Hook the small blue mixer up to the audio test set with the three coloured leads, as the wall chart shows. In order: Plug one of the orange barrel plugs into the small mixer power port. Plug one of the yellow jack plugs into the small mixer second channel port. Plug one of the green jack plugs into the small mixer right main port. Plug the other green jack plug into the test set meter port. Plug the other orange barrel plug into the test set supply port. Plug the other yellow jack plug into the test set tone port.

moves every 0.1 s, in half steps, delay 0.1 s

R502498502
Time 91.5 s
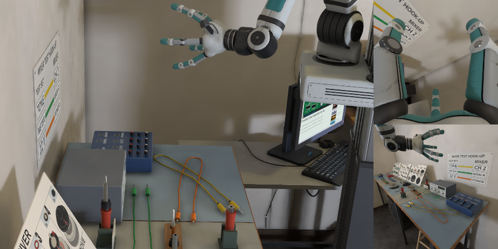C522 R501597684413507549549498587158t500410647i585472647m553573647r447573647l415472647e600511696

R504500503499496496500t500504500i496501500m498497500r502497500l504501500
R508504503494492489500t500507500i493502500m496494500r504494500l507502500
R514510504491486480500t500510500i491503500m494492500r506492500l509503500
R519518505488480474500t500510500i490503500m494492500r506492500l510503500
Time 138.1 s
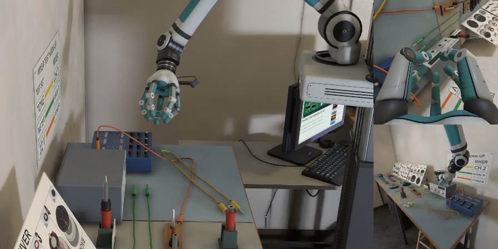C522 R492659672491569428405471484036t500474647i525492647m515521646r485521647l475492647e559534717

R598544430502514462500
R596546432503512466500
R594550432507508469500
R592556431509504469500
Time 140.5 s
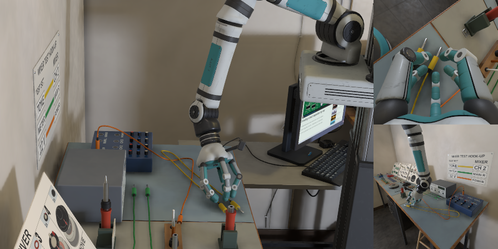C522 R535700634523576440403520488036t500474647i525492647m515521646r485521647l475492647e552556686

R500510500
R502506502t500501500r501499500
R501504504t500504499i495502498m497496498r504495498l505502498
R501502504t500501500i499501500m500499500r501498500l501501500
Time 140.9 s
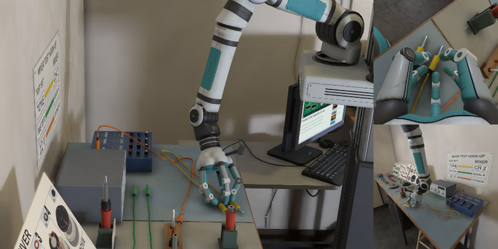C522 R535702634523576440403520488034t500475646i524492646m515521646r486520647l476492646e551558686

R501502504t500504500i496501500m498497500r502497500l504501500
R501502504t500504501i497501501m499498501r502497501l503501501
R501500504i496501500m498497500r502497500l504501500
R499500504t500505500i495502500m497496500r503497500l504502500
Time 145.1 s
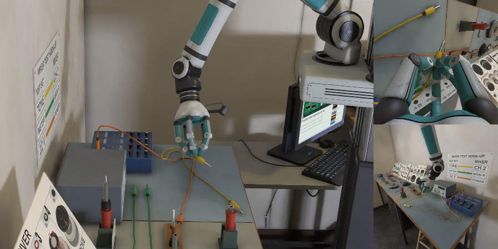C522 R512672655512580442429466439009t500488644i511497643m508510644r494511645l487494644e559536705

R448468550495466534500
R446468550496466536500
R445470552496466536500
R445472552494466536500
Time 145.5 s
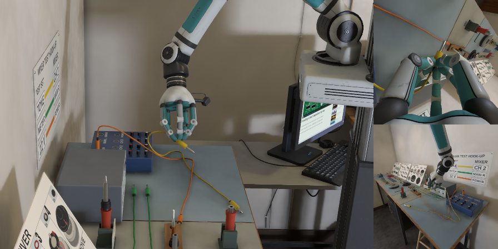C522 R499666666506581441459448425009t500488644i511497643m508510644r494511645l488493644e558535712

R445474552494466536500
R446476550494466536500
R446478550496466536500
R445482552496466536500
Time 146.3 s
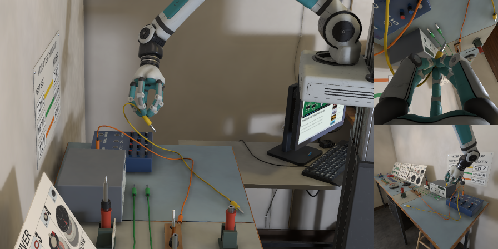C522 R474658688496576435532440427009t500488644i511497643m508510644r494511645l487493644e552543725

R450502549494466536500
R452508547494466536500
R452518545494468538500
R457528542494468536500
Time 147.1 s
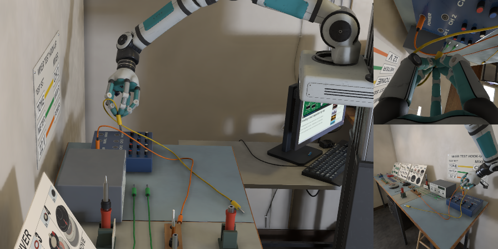C522 R454669705494568427585466461009t500488644i511497643m508510644r494511645l487493644e541570736

R499532506499496508500
R502522502
R502510502
hold
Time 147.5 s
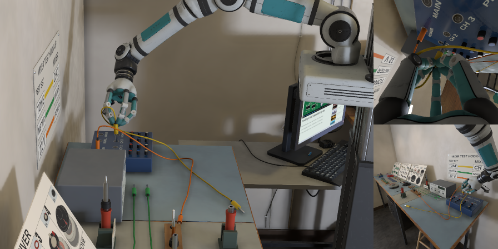C522 R453676706493567426588470464009t500488644i511497643m508510644r494511645l487493644e540575737

hold
hold
hold
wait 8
R504502501499500504500
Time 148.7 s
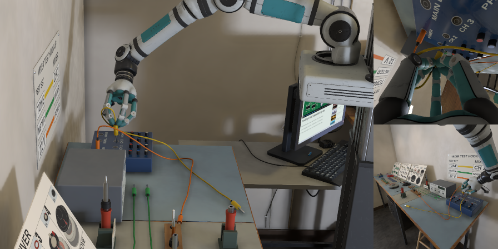C522 R453676706493567426588470464009t500488644i511497643m508510644r494511645l487493644e540575737

R504508501497500506500
R504510503497500508500
R504510503497500508500
R502508500497500506500
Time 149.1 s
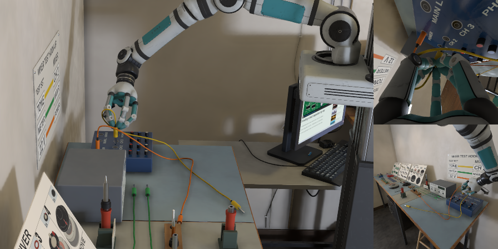C522 R453678706489565425590474464009t500488644i511497643m508510644r494511645l487493644e540575737

R502510500
R502510500
R504508503
R504504501
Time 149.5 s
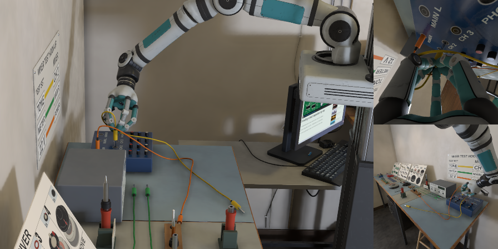C522 R453680706489565425590474464009t500488644i511497643m508510644r494511645l487493644e540577737

hold
hold
hold
R502504502
R502512502
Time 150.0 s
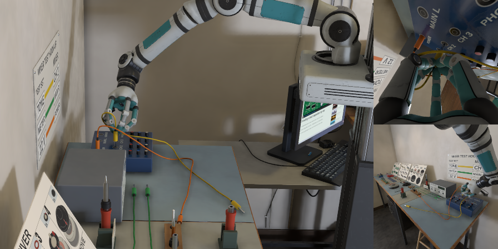C522 R453681706489565425590474464009t500488644i511497643m508510644r494511645l487493644e539578737

R504514503
R504514503
R504516503
R504516501
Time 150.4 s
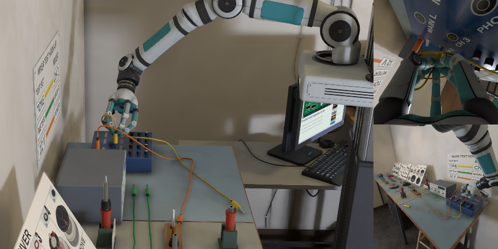C522 R453684706489564424590474464009t500488644i511497643m508510644r494511645l487494644e539581738

R506516501
R506516501
Rl505503498
R504512499
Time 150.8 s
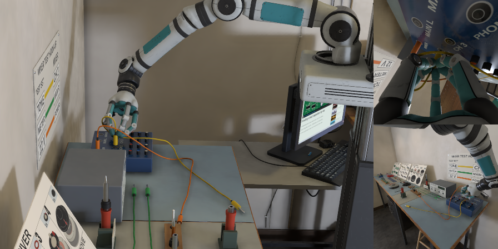C522 R453686706488564424590474465009t500488644i511497643m507510643r491512646l485494645e539582738

hold
hold
R502498500500500500500
hold
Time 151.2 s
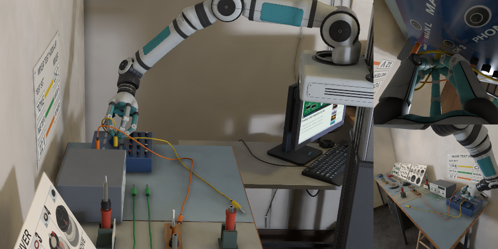C522 R453686706488564424590474464009t500488644i511497643m507510643r492512646l486494645e539582738

hold
R504500501
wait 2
R504506499
R506514499502500500500
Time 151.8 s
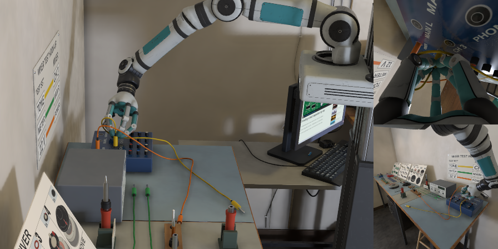C522 R453686706488564424590474464009t500488644i511497643m507510643r493511646l487494645e539582738

R506518499
R506518499
R506518499
R506518499
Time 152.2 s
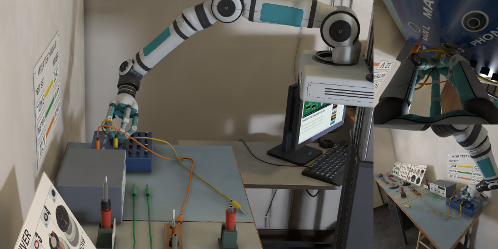C522 R453688706488564424590475464009t500488644i511497643m507510643r492512646l485494645e539583738

R506520499
R507520497
Rl508502497
hold
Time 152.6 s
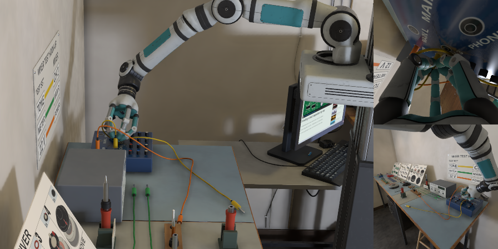C522 R453688707488564424590475464011t500488644i511497643m507510643r489513647l483495646e539584738

hold
hold
hold
hold
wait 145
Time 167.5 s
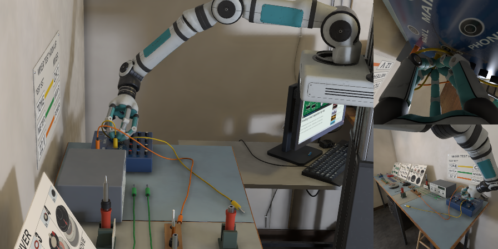C522 R453688707488564424590475464011t500488644i511497643m507510643r489513647l483495646e539585738

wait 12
R507512495
R505506495
R505500495t500498500i501499500m501500500r504496497l505501497
R507496497t500496501i504498502m503503502r501500499l501500499
R506496499t500490503i510497503m506508503r496506501l494499501
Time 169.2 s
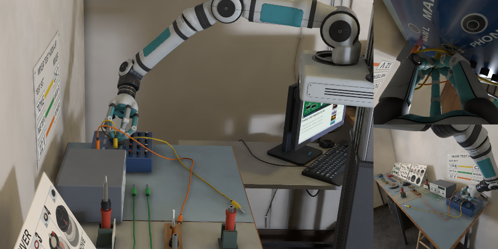C522 R453687706488564424590475464011t500486644i512496644m507511644r492512645l485493645e539583738

R506494503t500494502i506498503m504505503r497505501l496501501
R506492511t500493501i508498502m505506502r495507501l493500501
R507488521t500493500i508497501m504506501r495506500l491499501
R508480530i509497500r496505500
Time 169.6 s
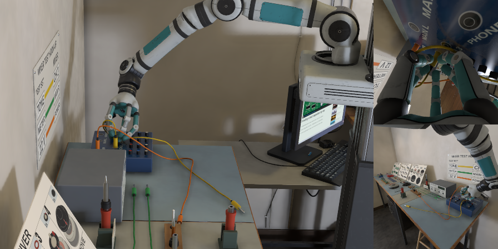C522 R454686709488565425590475464031t500476646i522493646m514519647r486519646l477493647e539581739

R511470536t500499500i505499500m501501500r499501500l499500500
R527456533501508496500t500498500i503499500m502502500r499502500l499499500
R550448520501518492500t500497500m502502500r498502500l499499500
R556448505505526495500
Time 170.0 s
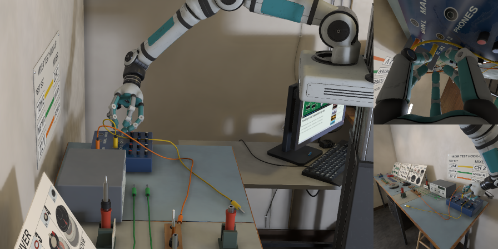C522 R460678715485566426586472458036t500474646i526491646m515521647r485521646l475492647e543568742

R554456490510530500500m501502500
R552464476518530501500
R553472456528532502500
R553480435538532506500
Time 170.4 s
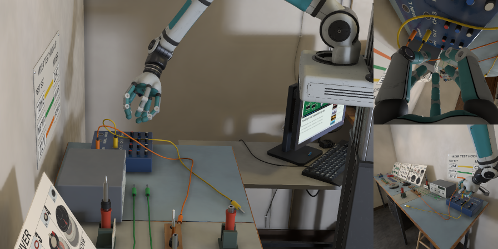C522 R470670710468574441573481435040t500472646i526491646m516523647r483522646l474491647e553543734

R549492419547528507500
R543504408553522508500
R536512402558518507500
R530520399558514505500
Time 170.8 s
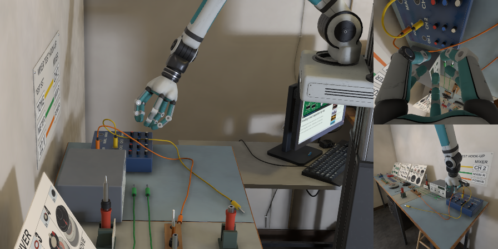C522 R479670691455587481560514421040t500472646i526491646m516523647r483522646l474491647e563531711

R522526398558514505500
R518532398556516505500
R516536397555520500500
R512540399553524500500
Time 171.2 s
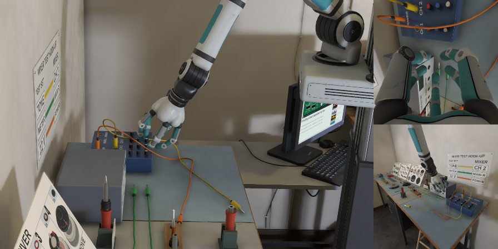C522 R483677669454585524550547428040t500472646i526491646m516523647r483522646l474491647e563541684

R510542410543528499500
R509540429533530497500
R505534452523526497500
R503526470514522498500
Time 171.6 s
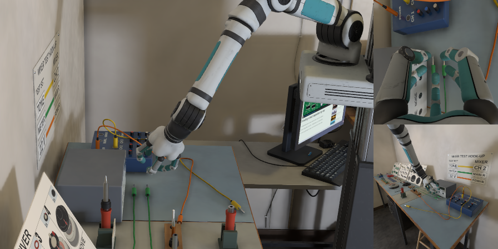C522 R485686653464576555537565434040t500472646i526491646m516523647r483522646l474491647e561565666

R503518482507516497500
R502514490502508498500
R500508498502504500500
R502502502
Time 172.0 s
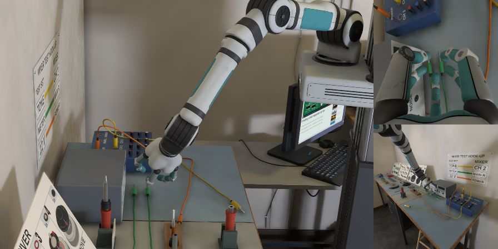C522 R485690650470574560533567434040t500472646i526491646m516523647r483522646l474491647e560574663

hold
hold
R498504500498500500500
R494514497
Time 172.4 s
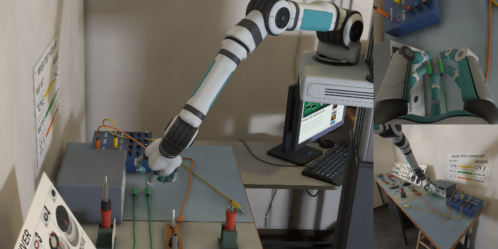C522 R485691650471574560533567433040t500472646i526491646m516523647r483522646l474491647e560575663

R491520494498500500500
R487524492
R487528492496498499500
R491530495
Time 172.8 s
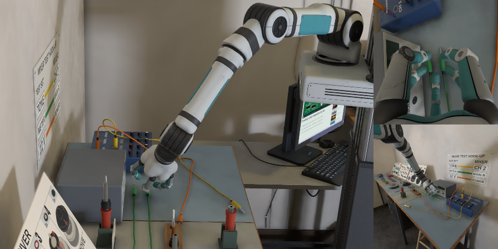C522 R482696648471575559533566432040t500472646i526491646m516523647r483522646l474491647e559582663

R494524497498500500500
R498518498
R500512500
R502508500t500501500i499501500m499498500r501499500l502501500
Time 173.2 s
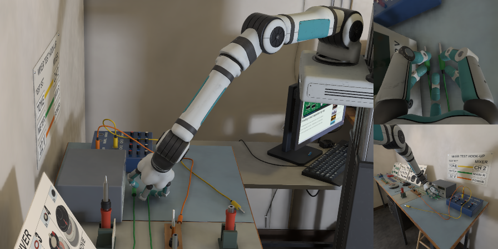C522 R480701647471576558534565432040t500472646i526491646m516523647r483522646l474491647e558588662

R502506498t500504500i496501500m498496500r503497500l504501500
R505504497i496502500m497496500l505502500
R504502499t500504500i495501500m497496500r503497500l505502500
R504502499t500504500i495502500m497496500r503497500l505502500
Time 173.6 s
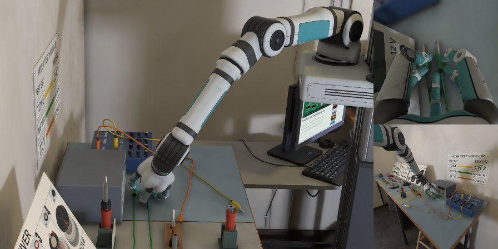C522 R481703646471576558534565432032t500476646i523493647m514519647r486519646l478493647e558590662

R504502499t500504500i495501500m497497500r502497500
Rt500504500i495502500m497497500r502497500l504501499
R504502501t500504500m498498500r502497500
R504502501t500501500i497501499m498498499r502499500l504501499
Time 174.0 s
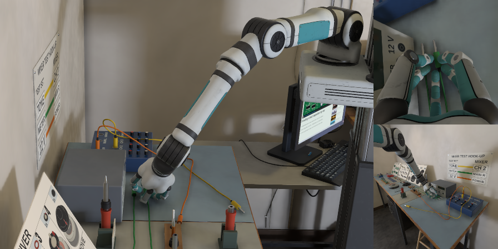C522 R481704646471576558534565432022t500480646i517494647m511514646r488515646l482494646e558591662

R504502501t500504498i493502496m495494496r504495497l508503496
R504502501502500500500i494502497m496495497r504497498l507502497
Rt500504498i494502497m496495497r504497497l506502497
R502498498502500502500t500501499i498501499m497498499r502499499l502501499
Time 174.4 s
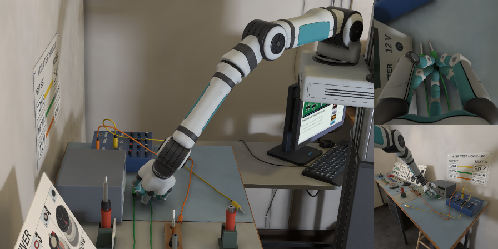C522 R481704646471575559534566432014t500484644i512496644m509510644r490511644l489496644e559592661

R502498500502500502500t500501500i498501499m497498499r503499499l502501499
Rt500501500
R502498502502500500500m497498498r503498499
Ri498501499l502501500
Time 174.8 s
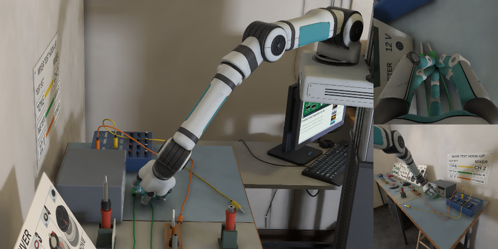C522 R481704645470574560533567433013t500485644i511496644m509510645r490511644l490497643e559593661

Rm497497498
hold
Rt500501499
R508492503m496498498r504498498
R515484506500498500500
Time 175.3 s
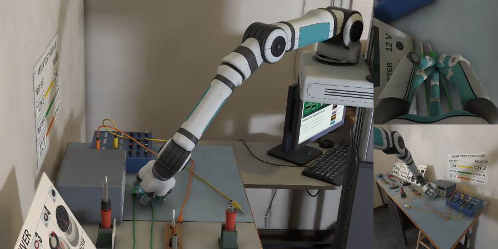C522 R481704645471574560533567433012t500485644i510496643m509509644r490511644l491497644e559593661

R524478514500496500500t500501500
R533476523500496500500
R541482533500496500500
R546490540500494500500
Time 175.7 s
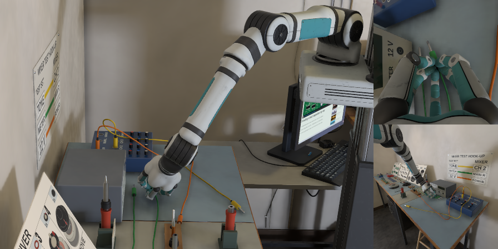C522 R487700649469574559535567434012t500485644i510496643m508510644r490511644l491497644e560580661

R544498539500494500500m496497498
R539504534500494500500i498501499
R530510527500496500500
R521514520500498500500l502501499
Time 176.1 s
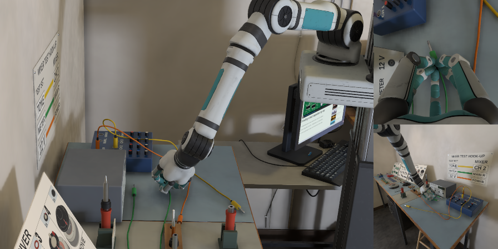C522 R496701657466574558538567436012t500485644i510496643m508509645r490511644l491497644e562572662

R512514512500498500500
R507512507
Rt500501500i500501500m498499499r503499499l499500500
Rt500497501i505499502m501503501r500503501l494498502
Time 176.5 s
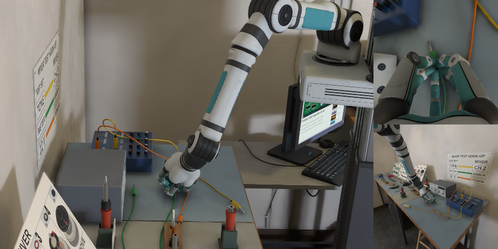C522 R498704659465574557539567437012t500485644i510496643m508509645r490511644l491497644e561573662

Rt500494502i509498503m503507502r498506502l490497503
Rt500494502i509498503m504507502r498506502l490497503
Rm503507502r498507502
Rm503507502
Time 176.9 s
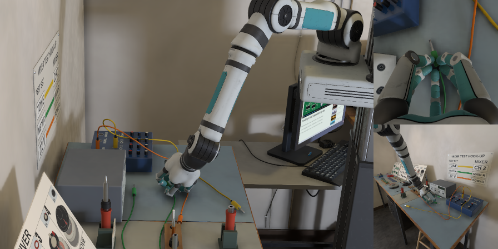C522 R497704659465574557539567437020t500480646i518494646m511513645r489513645l482494646e561573662

Rt500497500i503499500m504509502r496509502l497499500
Rm505510502r496509503
Rm505511503r495510503
Rm505511503r495510504l498500500
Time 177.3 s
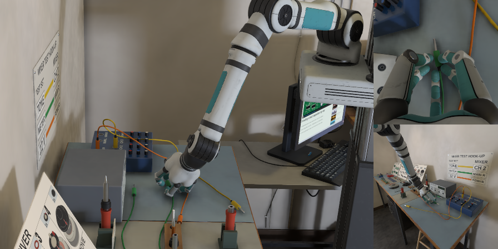C522 R497704659465574557538567437025t500477647i521493646m512515645r488515645l479493647e561573662

Rt500497500i504499500m506513503r493513504l496499500
R502498500m507514504r493513504
R504488501i503499500m507514504r492514504
R504478501m506513504r493513503
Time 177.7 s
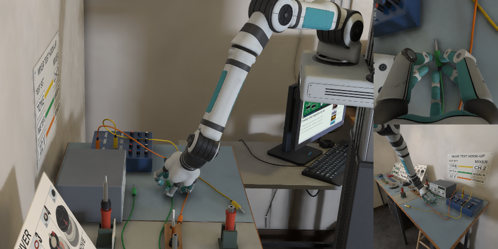C522 R497703659465574557538567437034t500474647i524492646m515520645r485520646l476492647e562571662

R497466493500488500500r495509502
R490454484502474502500t500501500i499500500m501502500r500501500l501500500
R481458469502460502500t500505500i496501500m496492499r505491499l504501500
R469472455502448502500t500508500i493502500m493488498r508487498l508503500
